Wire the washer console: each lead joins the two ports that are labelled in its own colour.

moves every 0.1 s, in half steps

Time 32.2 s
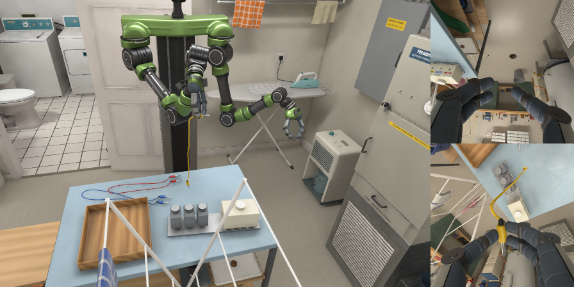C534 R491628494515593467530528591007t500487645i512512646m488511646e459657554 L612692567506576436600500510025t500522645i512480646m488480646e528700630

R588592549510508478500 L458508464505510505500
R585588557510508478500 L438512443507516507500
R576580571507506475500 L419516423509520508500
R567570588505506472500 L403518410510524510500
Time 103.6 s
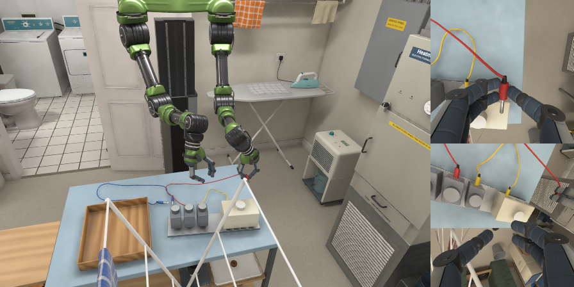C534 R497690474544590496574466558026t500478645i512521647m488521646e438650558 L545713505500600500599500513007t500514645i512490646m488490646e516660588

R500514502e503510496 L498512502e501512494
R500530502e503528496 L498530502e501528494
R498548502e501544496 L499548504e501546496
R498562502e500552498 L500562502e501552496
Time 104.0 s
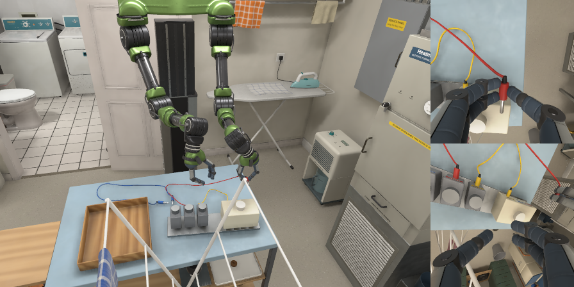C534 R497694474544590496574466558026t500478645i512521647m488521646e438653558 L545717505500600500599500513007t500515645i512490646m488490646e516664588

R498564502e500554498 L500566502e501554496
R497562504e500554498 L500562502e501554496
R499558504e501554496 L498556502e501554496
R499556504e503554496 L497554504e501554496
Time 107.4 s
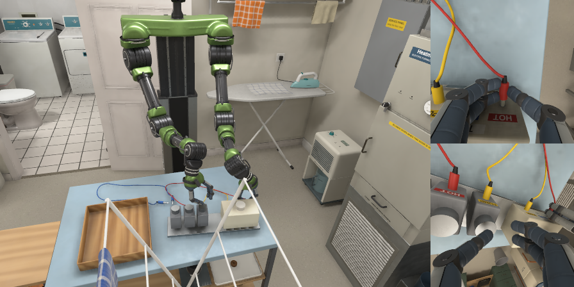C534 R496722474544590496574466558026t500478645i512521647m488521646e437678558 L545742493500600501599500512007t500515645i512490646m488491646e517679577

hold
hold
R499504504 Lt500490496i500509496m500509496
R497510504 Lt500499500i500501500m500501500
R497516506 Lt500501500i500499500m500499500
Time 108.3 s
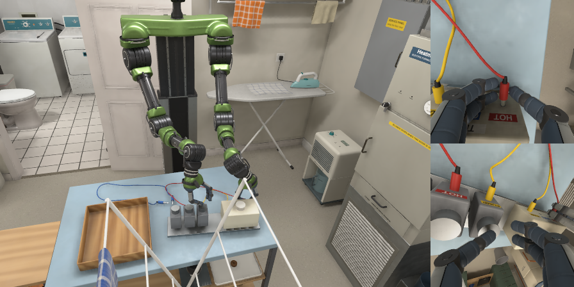C534 R495724474544590495574467558022t500482643i512521647m488521646e437679559 L545742494500600498599500512015t500519645i512486646m488487646e517681578

R497534514t500494503 L501504518482498499500t500501500i500496500m500495500
Rt500492504 L501502515
R500530512t500489505 Li500497500m500496500
Rt500487505 Li500497500
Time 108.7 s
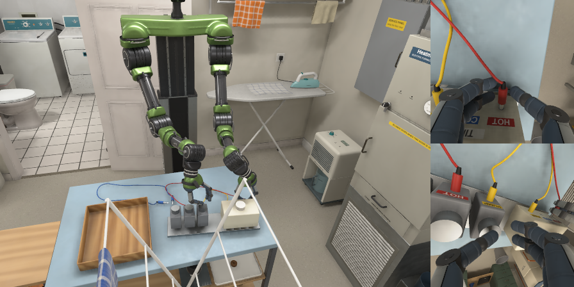C534 R495725474544590494574467558018t500486642i512521647m488521646e436680559 L545742496501600490599500513020t500520645i512483646m488482646e516686585

Rt500485506 Lt500496500i500503500m500504500
Rt500483506
Rt500481506 Lt500495500
Rt500480506 Lt500495500i500504500m500504500
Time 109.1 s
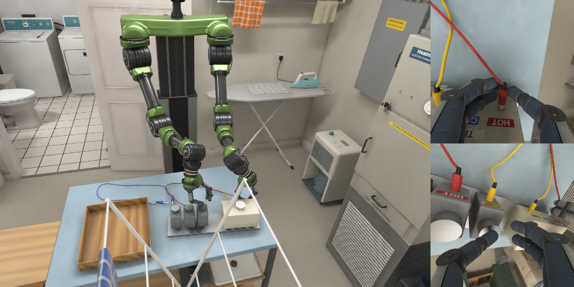C534 R495725474544590494574467558019t500485643i512521647m488521646e436680559 L545742496501600490599500513014t500516646i512484647m488486646e516686585

Rt500479506 Lt500501500i500505500m500504500
Rt500478507 Lm500504500
Rt500476507 Li500506499m500505500
Rt500475506 Li500507499m500505500
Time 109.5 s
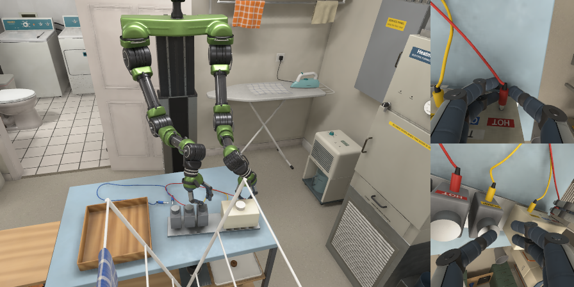C534 R495724474544590494574467558021t500483644i512521647m488521646e437679559 L545742496501600490599500513013t500518646i512487647m488489647e516686585

Rt500475506 Lm500499500
Rt500474505 Li500506500m500499500
Rt500473505 Li500507500
Rt500472505 Li500507499
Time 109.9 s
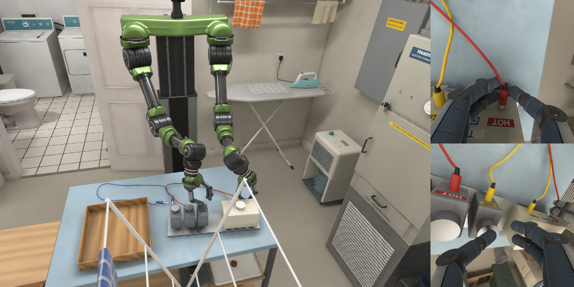C534 R495724475544590494574467558022t500483644i512521647m488521646e437679559 L545742496501600490599500513012t500518646i512489648m488489647e516686585

Rt500472505 Lt500492498i500508497m500506498
Rt500471505 Lt500478490i500518490m500517492
Lt500467481i500528484m500526486
Rt500470504 Lt500465478i500530482m500528484
Rt500470504 Lt500467479
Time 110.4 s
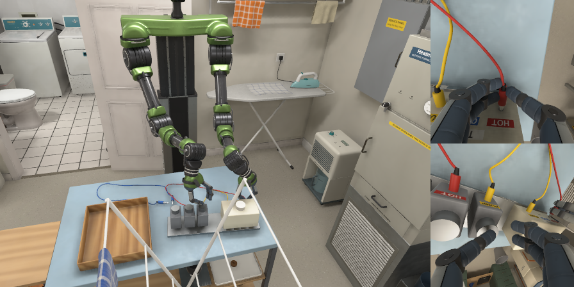C534 R496724475544590494574467558022t500482645i512521647m488521646e437679559 L545742496501600490599500513005t500513643i512492647m488490646e516686585

Rt500469504 Lt500469481
hold
Rt500469504
Rt500469504
Rt500468504
hold
L503500494
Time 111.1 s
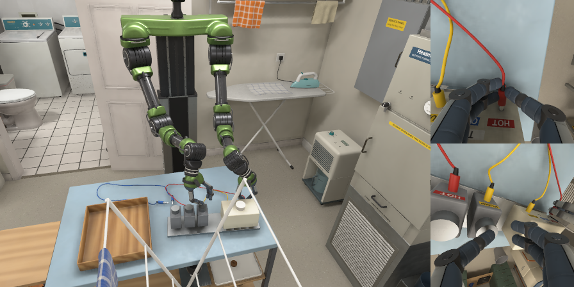C534 R496724475544590494574467558023t500481645i512521647m488521646e437679559 L545742496501600490599500513004t500512643i512492647m488490647e516686585

Rt500467503 L501500492
L502500490
L502500488
L503500486
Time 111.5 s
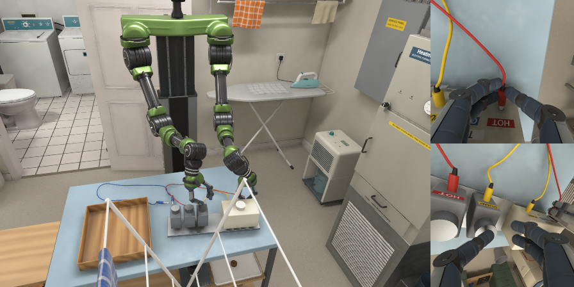C534 R496724475544590494574467559025t500479645i512521647m488521646e437679559 L545742496501600490599501513004t500512643i512492647m488490647e516685584

L503498484
L503498484
L503498484
L503500482
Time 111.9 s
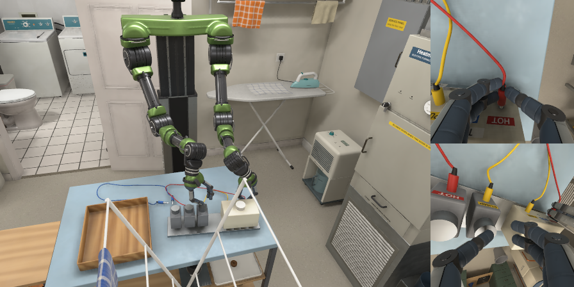C534 R496724475544590494574467559025t500479645i512521647m488521646e437679559 L545742495501600491599500513004t500512643i512492647m488490647e516684583

L503500482
L503500482
L503500482
L503500482
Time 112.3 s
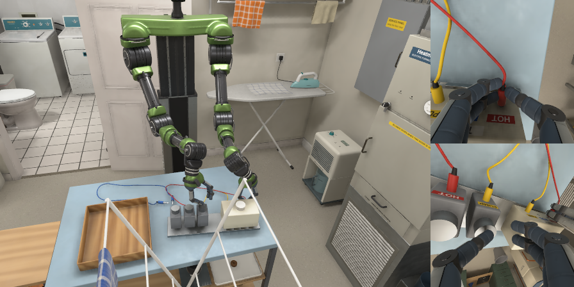C534 R496724475544590494574467559026t500479645i512521647m488521646e437679559 L545742494501600491599500513004t500512643i512492647m488490647e516683582

Rt500470504 L502498480
L502498480
L502500480
hold
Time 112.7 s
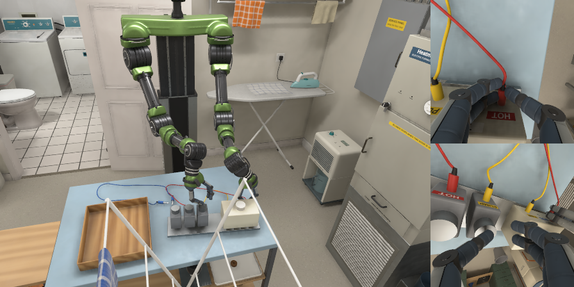C534 R496724475544590494574467559025t500479645i512521647m488521646e437679559 L546742493501600491599500513004t500512643i512492647m488489647e517682580

L501500484
Rt500471504
R491540502
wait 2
L500500492
L500500500
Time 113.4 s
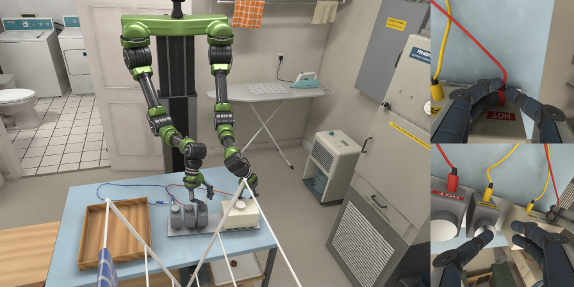C534 R496724475544590494574468559025t500479645i512521647m488521646e437679559 L546742493501600491599500513004t500512643i512492647m488490647e517682580

L500500502
Rt500471504 L500500502t500471483i500528484
R493532505 L498500502t500479489i500519489m500520489
R493524505 Lt500496499i500501497m500503497
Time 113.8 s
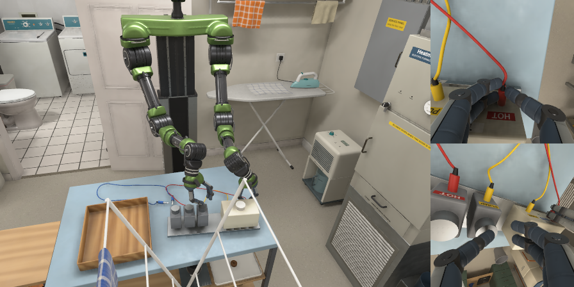C534 R496724475544590494574467558024t500480645i512521647m488521646e437679559 L546742493501599490599500513005t500512643i512491647m488489647e516683581

R495506505 Lt500508503i500489500m500491500
R491488506506498501500 Lt500511503i500488500m500490500
R477472512503492505500t500471503 Lt500512503i500489500m500489500
R458462518502482509500 Lt500506501i500494500m500494500
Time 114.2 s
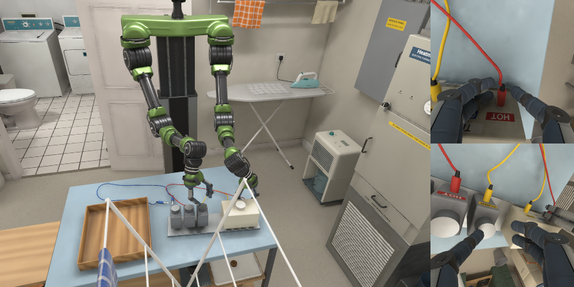C534 R495721476542591497574468559047t500457649i512521647m488521646e437680559 L546743493501600490599500513026t500523646i512479647m488479647e516684582

R429462533501470515500t500489500 L497492504t500501500i500498500m500498500
R406466545500460520500t500517498 L496484509498500500500i500501500m500501500
R385492558497452526500t500525497 L496472522
R379516560495446528500t500523497 L496460534
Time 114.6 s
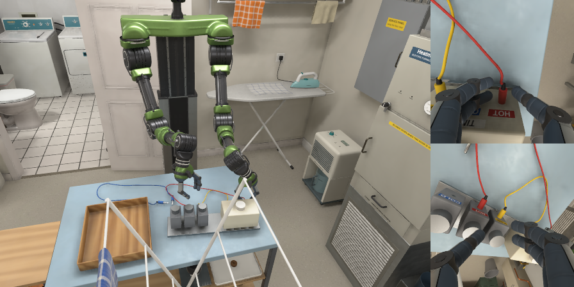C534 R480717483532595504562476575035t500469647i512521647m488521646e431685563 L545740494501599490599500513027t500523646i512479647m488479647e516685583

R379544560492442529500t500513498 L493444546
R381564557490442529500 L492430553
R386578556488442528500 L490418553
R388584554487444528500 L491416547
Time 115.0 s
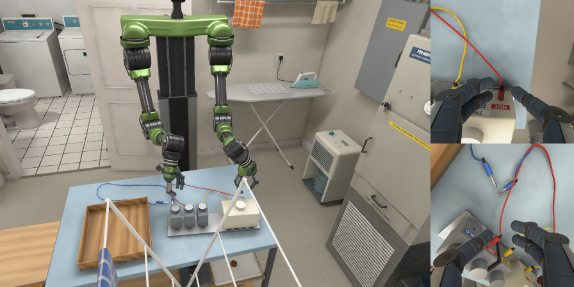C534 R460727492515599507538488592026t500478646i512521647m488521646e421694576 L544729502501599489599500513026t500523646i512479647m488479646e515689590

R397582552485446526500 L494426533
R408574546486452522500 L496444522
R430558536489464516500 L498466510
R452542526492474511500
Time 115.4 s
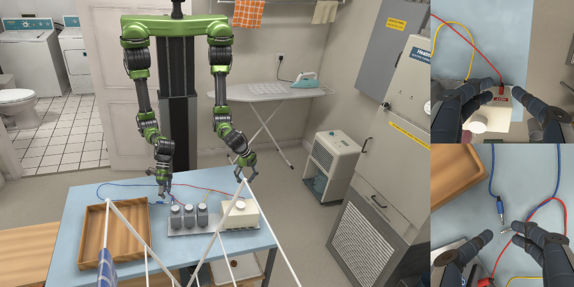C534 R446738499502600502514498599026t500478646i512521647m488521646e412700591 L544720506501599489599500513026t500523646i512479647m488479646e515690591

R473524515
hold
R495502505498498502500
hold
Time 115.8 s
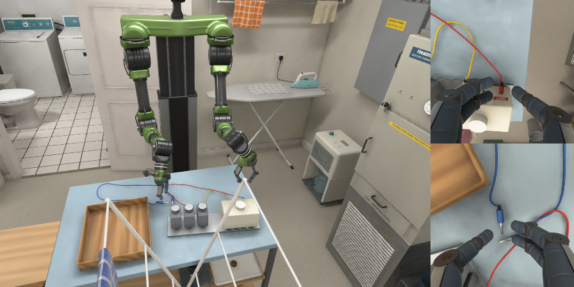C534 R444741500500600500510500600026t500478646i512521647m488521646e410701595 L544720505501599490599500513026t500523646i512479647m488479646e515690591

hold
hold
R498506502
R496516501
R490530500
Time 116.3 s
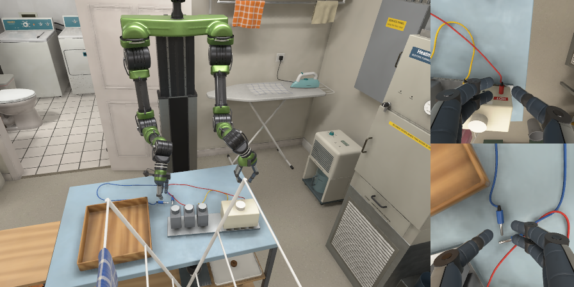C534 R443741500500600500510500600026t500478646i512521647m488521646e409701595 L544720505501599490599500513026t500523646i512479647m488479646e515690591

R485540501
R485548501
R487548502
R491542502
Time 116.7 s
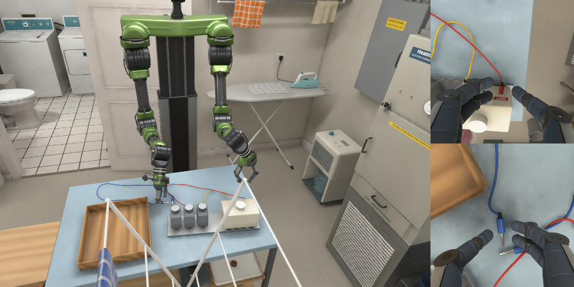C534 R441748500500600500510500600026t500478646i512521647m488521646e408701596 L544720505501599490599500513026t500523646i512479647m488479646e515690591

R494532501
R498522502
R500514502
hold
